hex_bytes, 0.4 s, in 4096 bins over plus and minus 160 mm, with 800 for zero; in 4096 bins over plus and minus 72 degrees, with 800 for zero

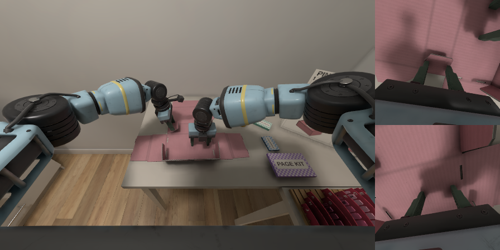R 60 502 337, 0 100 0, 100 0 3, 64. L -78 477 434, 23 97 2, 3 1 -100, 42. Base. Head 0 48. Camera 517, 0 74 67, 100 0 0

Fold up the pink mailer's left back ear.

8008008008008008006B66E18397BD8497558120E4800800800800800
